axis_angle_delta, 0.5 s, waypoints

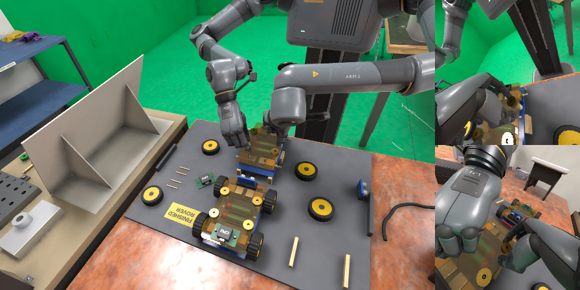R 528 -99 82, -15 26 -95, 92 40 -3, 12, tips 19 28 123, 26 71 125, 6 44 75, -13 40 67. L 466 -20 83, -3 -2 -100, 80 59 -4, 12, tips 16 -28 123, 26 -71 126, 6 -44 75, -13 -40 66. Camera 992 161 595, -56 -45 -69, -53 84 -12

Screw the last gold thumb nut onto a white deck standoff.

right position: 0.7 -1.2 0.0; rotation: -0.59 -0.13 0.80 0.9; gripper: 1.2; thumb: -0.3 -0.3 0.1; index: -0.1 -0.7 -0.1; middle: 0.0 0.0 -0.1; ring: 0.0 0.1 -0.1
left position: -0.2 1.5 0.0; rotation: -0.27 0.95 -0.19 0.5; gripper: 1.1; thumb: 0.1 0.3 0.0; index: -0.1 0.7 -0.2; middle: 0.0 0.0 0.0; ring: 0.0 0.0 -0.1
